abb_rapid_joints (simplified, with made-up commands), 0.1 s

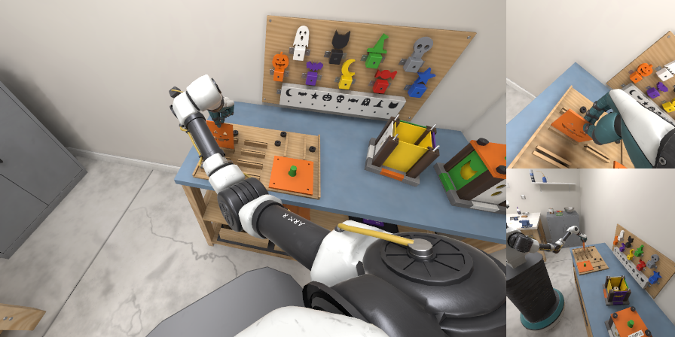R joints 50 -8 64 -32 -80 40, 672 -231 158, 5 -3 -100, 78 -63 6, 0, tips 15 38 123, 21 51 124, 7 50 125, -10 40 60, -21 38 54. Torso joints 346. Base. Head -29 49. Camera 79 -40 641, 55 -31 -77, -48 -88 2
MoveAbsJ [50.2,-7.9,63.5,-31.7,-80.4,40.1], v10, fine, tool0;
g_MoveTo 0.0;
Set_thumb [14.7,37.8,123.5];
Set_index [21.3,51.0,124.4];
Set_middle [6.6,50.2,125.1];
Set_ring [-10.1,39.7,60.2];
Set_little [-20.6,38.4,54.1];
Set_torso [345.9];
Set_base [0.0,0.0,0.0];
Set_head [-28.6,48.8];

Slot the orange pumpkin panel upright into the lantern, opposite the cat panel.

MoveAbsJ [52.0,-8.1,64.6,-31.7,-83.2,38.9], v200, fine, tool0;
g_MoveTo 0.2;
Set_thumb [19.7,70.7,105.7];
Set_index [18.9,35.6,116.4];
Set_middle [4.0,32.8,114.6];
Set_ring [-10.4,40.0,60.0];
Set_little [-19.9,38.2,54.0];
Set_head [-28.7,48.6];
